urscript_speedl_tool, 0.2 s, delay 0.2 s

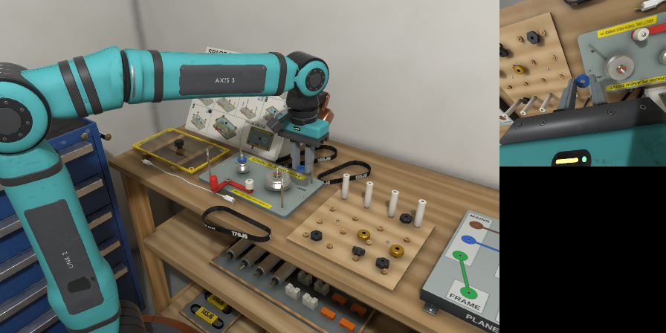R 104 489 815, 1 100 -1, -76 1 64, 25. Camera 612, -2 51 86, 100 5 0

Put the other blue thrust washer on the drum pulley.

speedl(in_tool([-0.050, 0.093, 0.040, 0.00, 0.00, -0.37]), a=5)
rq_move(253)
